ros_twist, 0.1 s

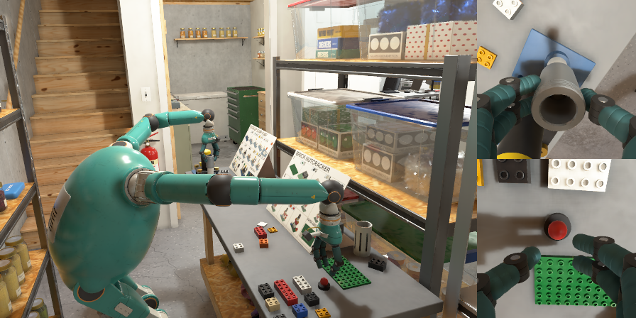R 458 -688 69, 0 1 -100, 12 99 1, 30, tips 0 -24 146, 12 23 147, -12 23 146. L 569 347 143, 0 0 -100, -98 -22 0, 35, tips 0 29 145, 12 -22 147, -12 -24 147. Base. Camera -228 -1405 683, 47 84 -27, 87 -49 -3

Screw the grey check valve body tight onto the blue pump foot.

right_twist: {linear: {x: 0.000, y: 0.000, z: 0.000}, angular: {x: 0.00, y: 0.00, z: 0.00}}
right_gripper: {position: 0.030}
right_thumb: {thumb_x: 0.000, thumb_y: 0.000, thumb_z: 0.000}
right_index: {index_x: 0.000, index_y: 0.000, index_z: 0.000}
right_middle: {middle_x: 0.000, middle_y: 0.000, middle_z: 0.000}
left_twist: {linear: {x: 0.004, y: 0.007, z: -0.001}, angular: {x: 0.05, y: -0.03, z: -1.31}}
left_gripper: {position: 0.020}
left_thumb: {thumb_x: 0.000, thumb_y: 0.000, thumb_z: 0.000}
left_index: {index_x: 0.000, index_y: 0.000, index_z: 0.000}
left_middle: {middle_x: 0.000, middle_y: 0.000, middle_z: 0.000}
cmd_vel: {linear: {x: 0.000, y: 0.000}, angular: {z: 0.00}}
